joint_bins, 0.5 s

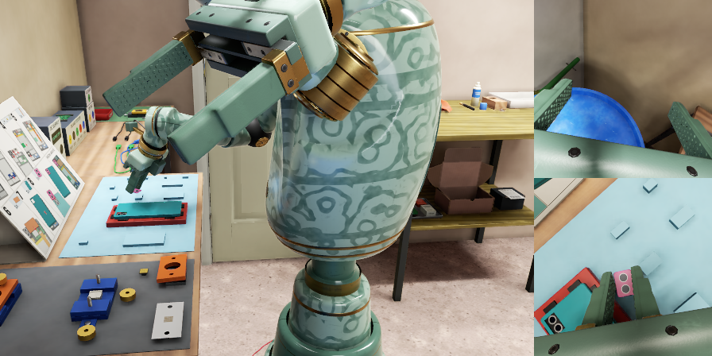R joints 31 24 -40 106 48 -116 -81, 505 -200 52, 47 -18 -86, -34 -94 0, 20. L joints 133 11 67 133 66 123 -154, 203 610 451, 70 52 -50, 61 -79 2, 110. Torso joints 390. Base. Camera 113 918 531, 4 -93 -37, -100 -4 1

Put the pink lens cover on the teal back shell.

145 121 100 123 133 162 73 33 128 128 128 128 128 128 128 255 128 128 128 128
